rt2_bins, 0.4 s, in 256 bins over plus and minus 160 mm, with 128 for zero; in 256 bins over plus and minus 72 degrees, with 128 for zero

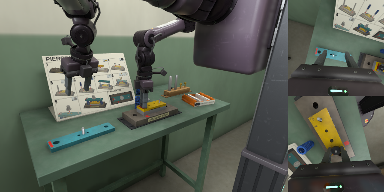R 380 68 74, 0 -1 -100, -90 44 0, 28. L 437 347 183, 34 2 -94, 7 -100 1, 60. Base. Camera -177 614 391, 67 -66 -34, -69 -72 4

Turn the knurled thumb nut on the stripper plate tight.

0 128 128 128 129 128 128 166 128 128 128 128 128 128 116 128 128 128
